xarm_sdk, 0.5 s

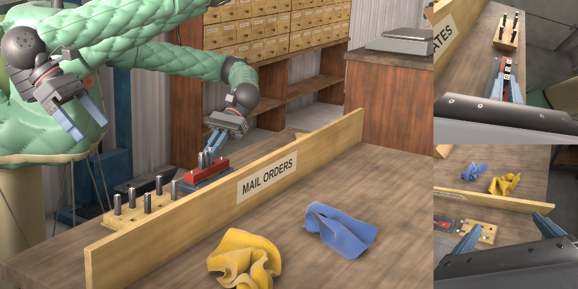R 343 -631 283, 66 -10 -74, -12 -99 3, 110. L 549 -195 92, -41 -71 -58, -86 50 0, 11. Base. Camera 710 -1786 653, -9 94 -32, 100 10 2
right.set_servo_cartesian([343.5, -630.9, 283.2, 177.5, -41.9, -5.0])
right.set_gripper_position(850)
left.set_servo_cartesian([549.2, -195.4, 91.9, 179.8, -54.7, -120.1])
left.set_gripper_position(85)
base.move(0.0, 0.0, 0.0)

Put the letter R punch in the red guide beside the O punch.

right.set_servo_cartesian([343.6, -630.8, 283.2, 177.5, -41.9, -5.0])
left.set_servo_cartesian([549.4, -195.1, 88.4, 179.7, -54.7, -120.0])
left.set_gripper_position(170)
